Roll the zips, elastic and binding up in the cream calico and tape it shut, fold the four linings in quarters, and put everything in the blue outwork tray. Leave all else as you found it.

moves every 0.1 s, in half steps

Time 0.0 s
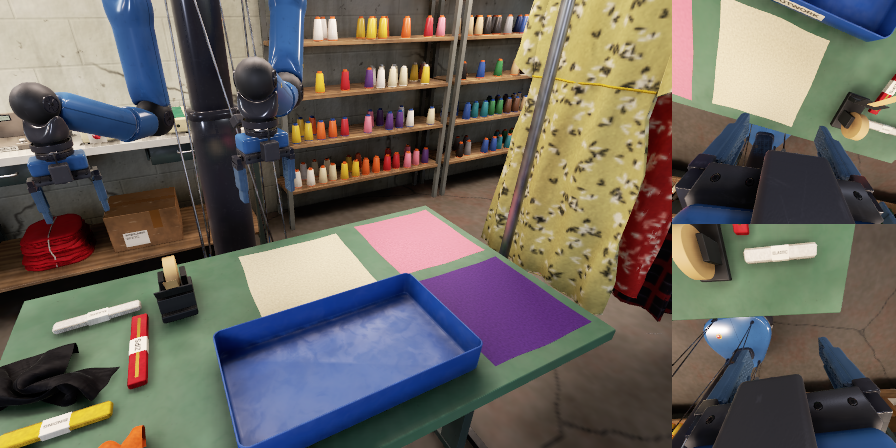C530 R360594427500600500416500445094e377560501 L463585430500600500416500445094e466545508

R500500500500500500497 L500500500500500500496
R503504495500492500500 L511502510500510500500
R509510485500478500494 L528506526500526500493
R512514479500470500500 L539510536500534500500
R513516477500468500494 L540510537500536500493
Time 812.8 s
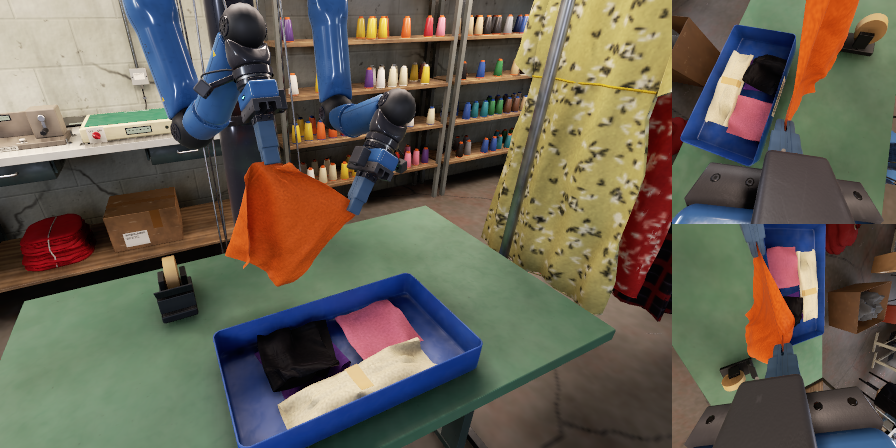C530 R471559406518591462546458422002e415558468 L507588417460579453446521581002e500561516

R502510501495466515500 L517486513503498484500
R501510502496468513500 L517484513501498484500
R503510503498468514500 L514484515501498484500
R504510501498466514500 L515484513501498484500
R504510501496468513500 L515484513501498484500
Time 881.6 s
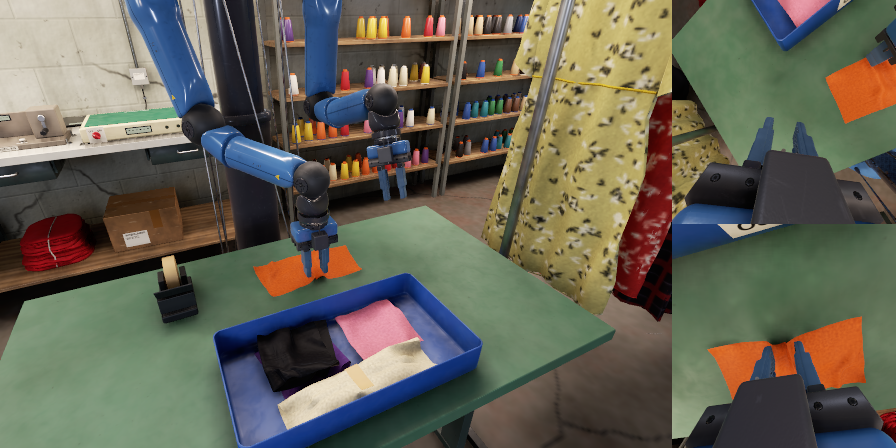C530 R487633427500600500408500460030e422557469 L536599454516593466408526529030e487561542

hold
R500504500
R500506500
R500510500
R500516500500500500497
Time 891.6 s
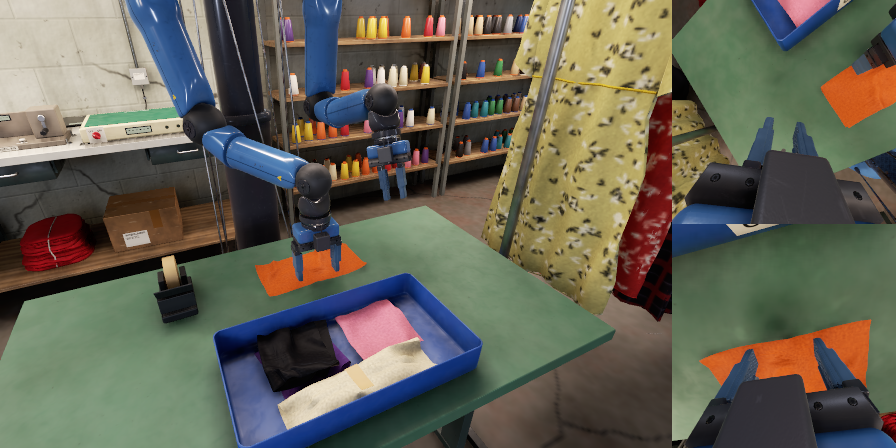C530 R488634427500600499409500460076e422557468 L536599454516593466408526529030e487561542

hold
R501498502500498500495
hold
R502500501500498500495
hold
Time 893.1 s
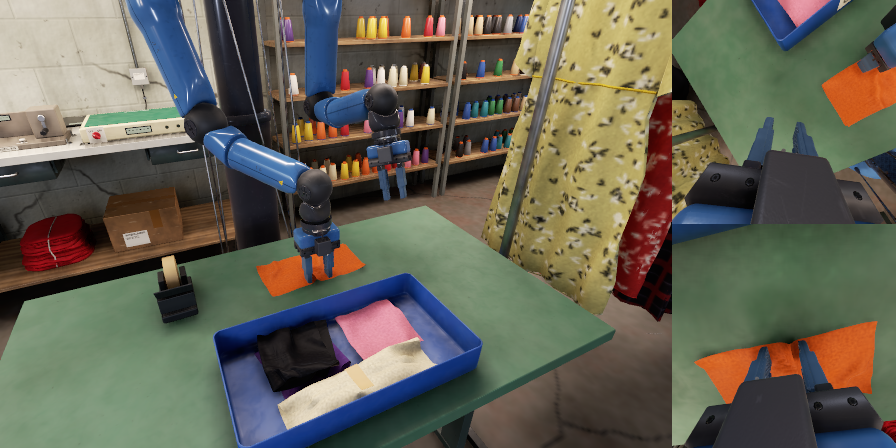C530 R489638428500600499409500458041e423556468 L536599454516593466408526529030e487561542

R500502500500500500495
hold
R500502500500500500495
hold
R498502499500500500495
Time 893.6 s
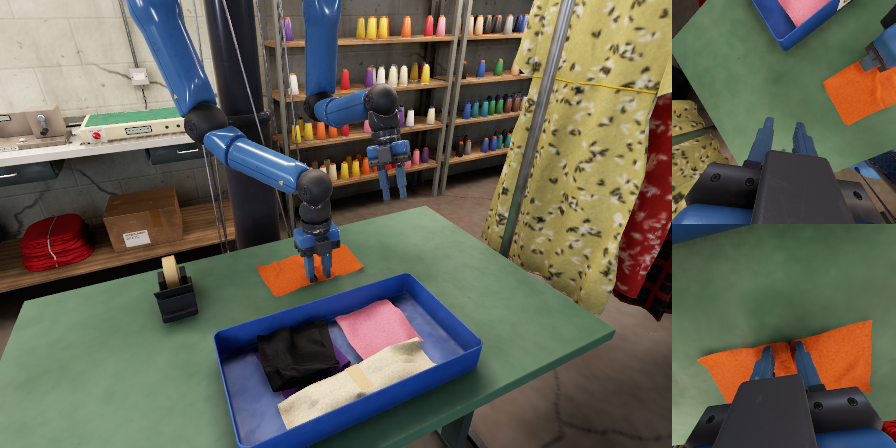C530 R489638428500600500409500458026e423556468 L536599454516593466408526529030e487561542

hold
R500502500500500500495
hold
R499502502500500500495
hold
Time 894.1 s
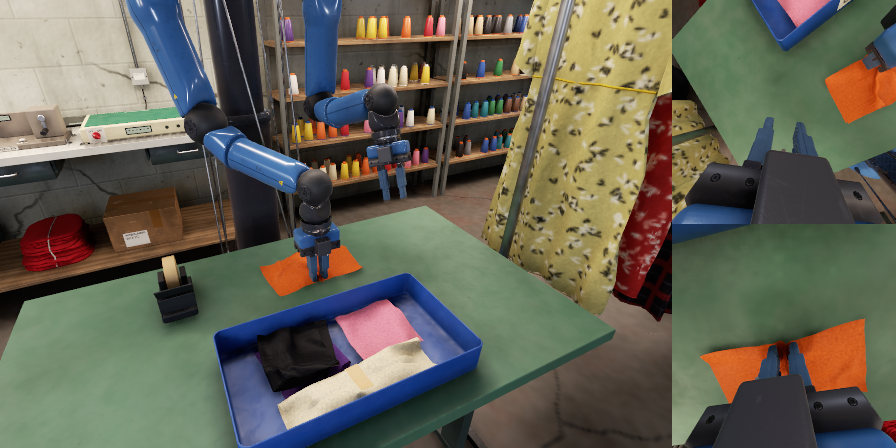C530 R489638428500600500409500458016e423556468 L536599454516593466408526529030e487561542

R500502500500500500495
hold
R498502499500500500497
hold
R500502500500500500497
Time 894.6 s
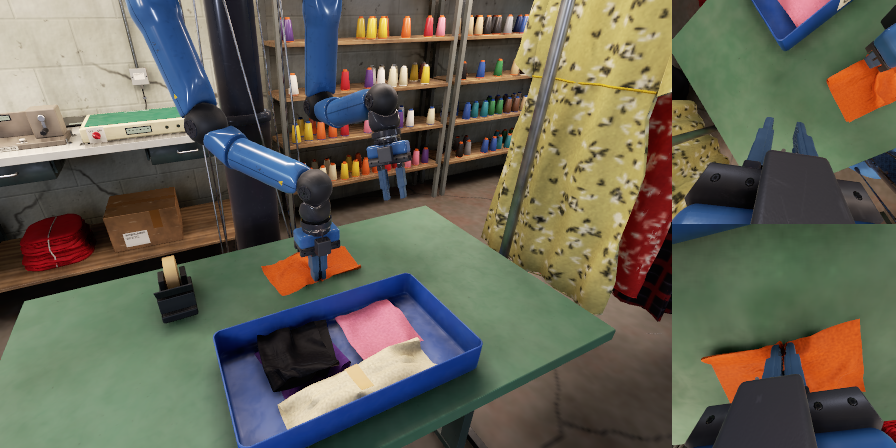C530 R489638428500600500409500458004e423556468 L536599454516593466408526529030e487561542

hold
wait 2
R500502500500500500497
hold
hold
R500502500500500500504
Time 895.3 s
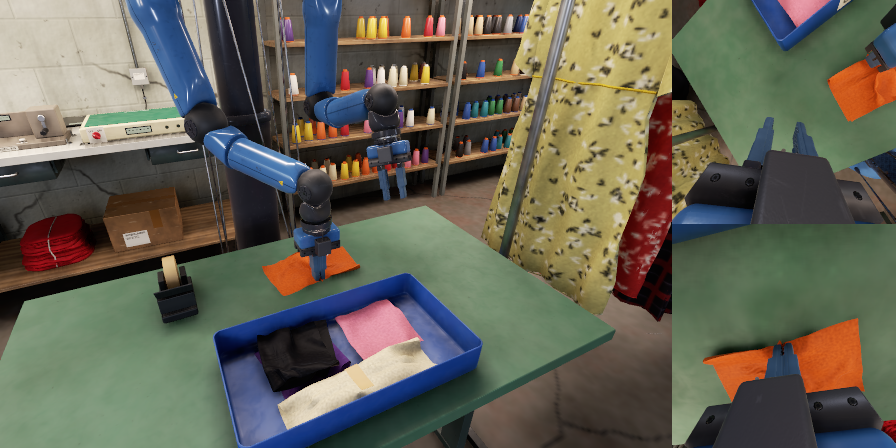C530 R489638428500600500409500458003e423556468 L536599454516593466408526529030e487561542

R500498500
R500490500
R500486500500500500510
R499490502500500500507
R499494502500500500507
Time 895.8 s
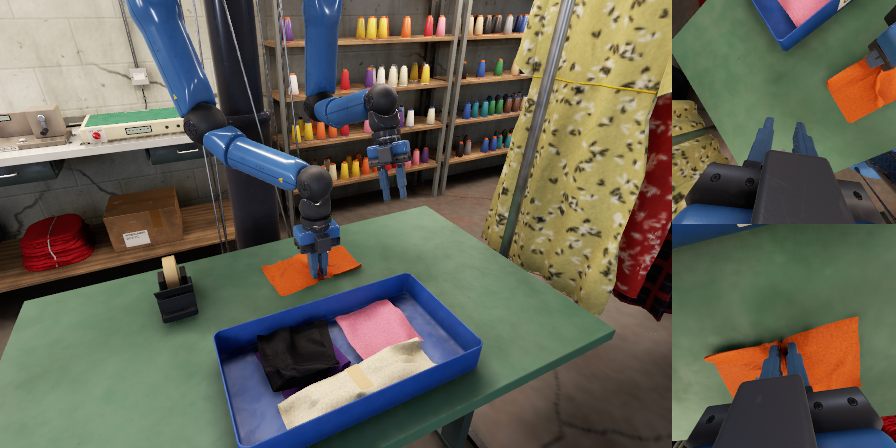C530 R489636428500600500409500458013e423557468 L536599454516593466408526529030e487561542

hold
R500496500500500500517
R500494500
R498492501500500500521
R497486503
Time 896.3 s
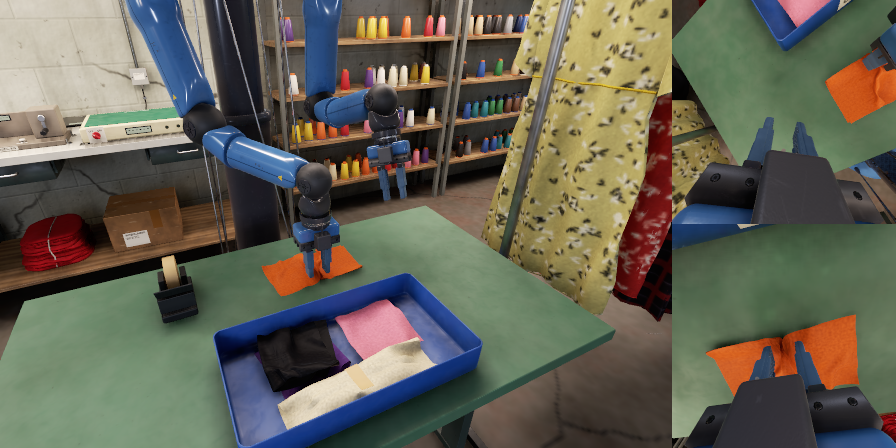C530 R488634428500600500409500458031e422557469 L536599454516593466408526529030e487561542

R498482508
R497482510
R495488511
R494496513
R493500517
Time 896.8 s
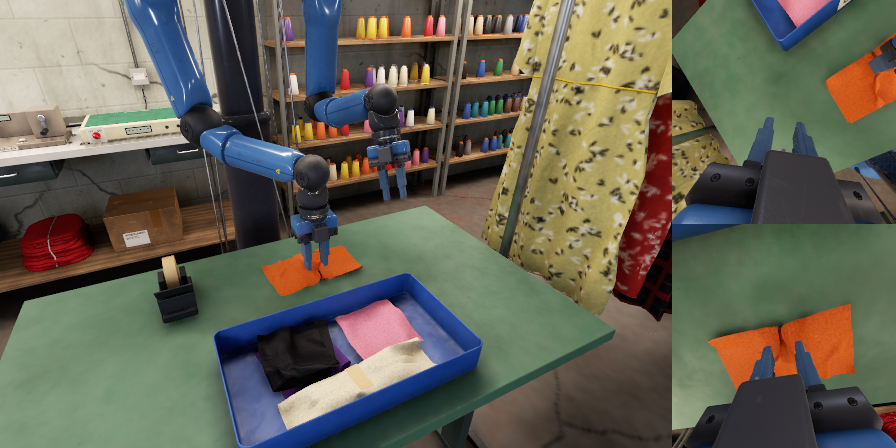C530 R487631431500600500409500458031e420558471 L536599454516593466408526529030e487561542

R492500519
R489500522
R488500528
R491500522
R495500511
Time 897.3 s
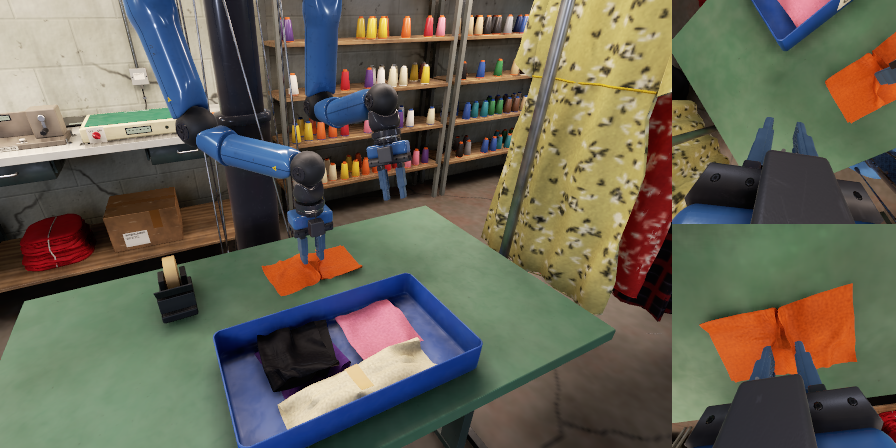C530 R485631437500600500409500458031e415559474 L536599454516593466408526529030e487561542

hold
hold
hold
R500506500
R500514500500500500503
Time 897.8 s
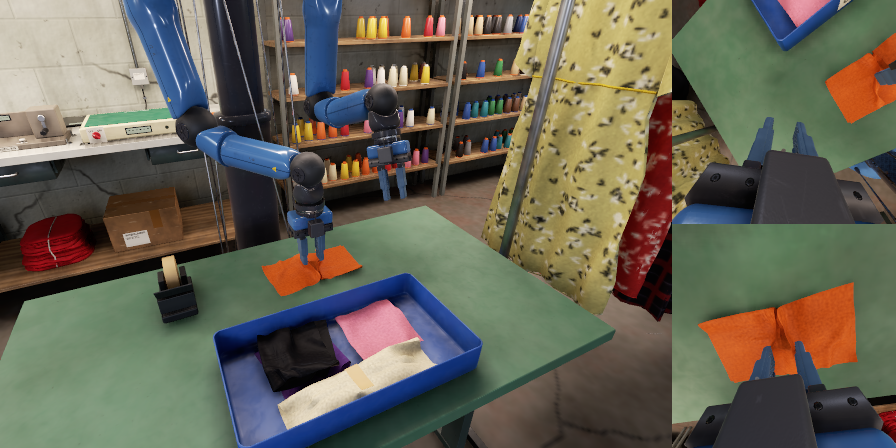C530 R485632437500600500409500458031e415560475 L536599454516593466408526529030e487561542

R499516502
R498514501
R498512499
R500512500
R500510500
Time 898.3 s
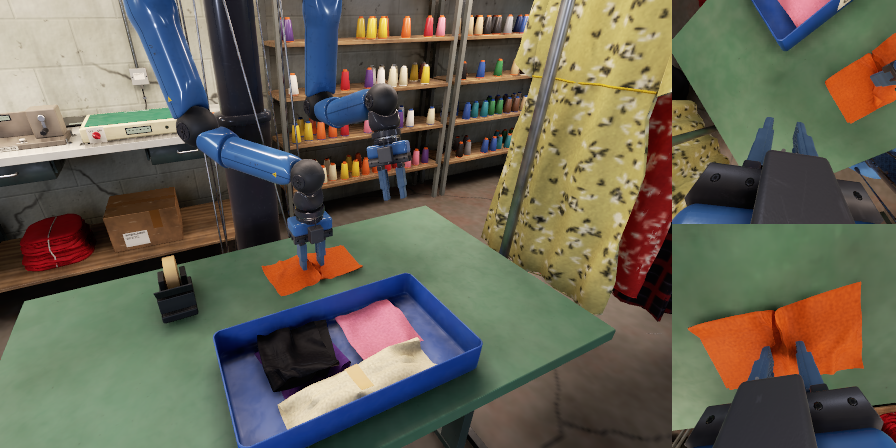C530 R484636437500600500409500458034e416559474 L536599454516593466408526529030e487561542

R499508502
R499508502
R500506500
R500506500
hold
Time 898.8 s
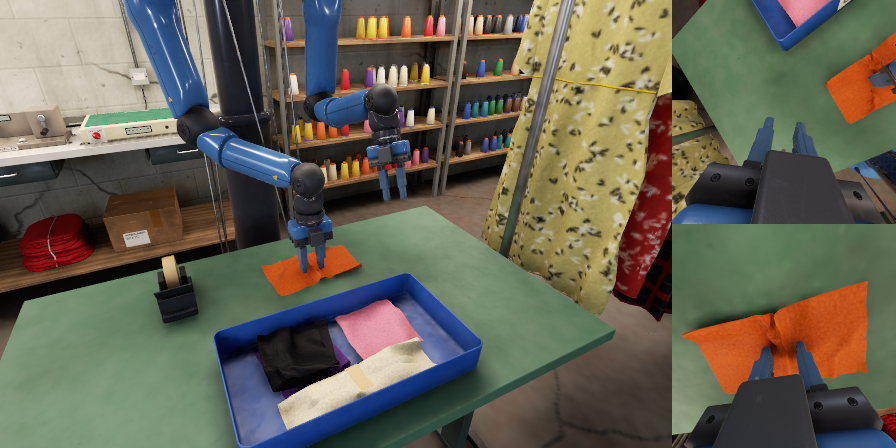C530 R484638437500600500409500458034e416559474 L536599454516593466408526529030e487561542

R499502502
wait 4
R498502499500500500495
hold
hold
R500502500500500500495
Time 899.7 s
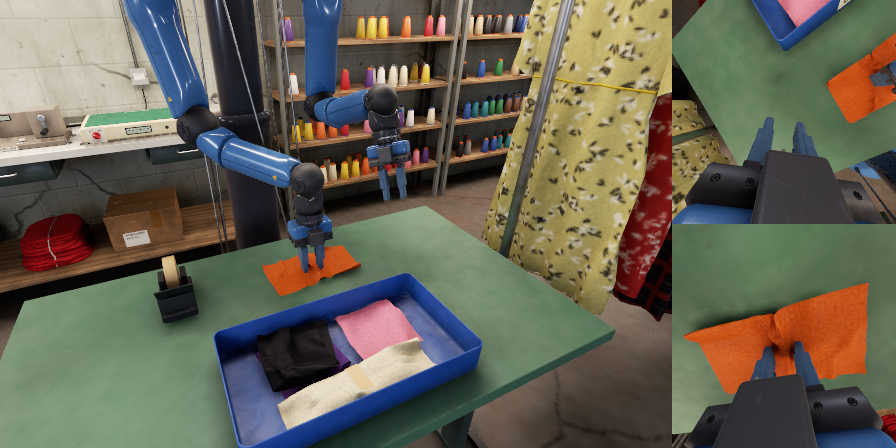C530 R484638437501600500409500458029e416559474 L536599454516593466408526529030e487561542

R500502500500500500495
R498502499499500502495
R498502499499500502495
R499502502500500500495
R498502501500500500495
